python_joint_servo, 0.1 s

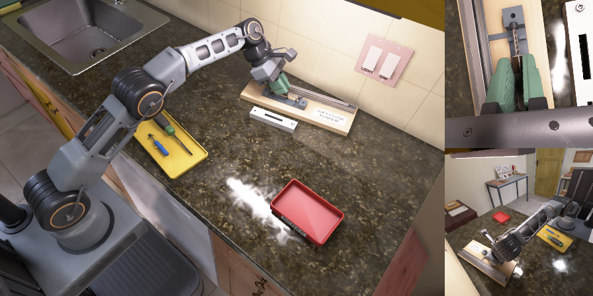R joints 6 54 43 -40 72 -100, 698 -184 65, 16 -63 -76, -97 -23 -1, 12. Torso joints 404. Base. Camera 91 -520 686, 42 42 -80, 67 -74 -3
arm.servo_j([0.108, 0.934, 0.752, -0.692, 1.255, -1.748])
arm.gripper.move(0.012)
torso.move(0.404)
base.move(0.000, 0.000, 0.000)

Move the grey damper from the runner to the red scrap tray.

arm.servo_j([0.114, 0.923, 0.754, -0.690, 1.257, -1.753])
arm.gripper.move(0.008)
